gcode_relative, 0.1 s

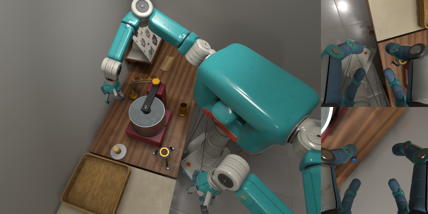R 460 -446 1155, 22 -15 -96, 50 -83 25, 69, tips 0 -41 123, 41 0 123, 0 42 124, -42 0 123. L 413 151 1200, 29 -10 -95, 89 -32 31, 46, tips 0 30 123, 30 0 123, 0 -30 123, -30 0 123. Base. Camera 534 148 1885, -27 -45 -85, -80 59 -5

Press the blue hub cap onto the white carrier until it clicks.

T1 G91 G1 X0.9 Y-9.8 Z-19.5 A-1.0 B-1.0 C-2.9 S50.8
T2 G91 G1 X0.0 Y0.0 Z0.0 A0.0 B0.0 C0.0 S45.8
M100 (base) -0.5 0.0 0.0
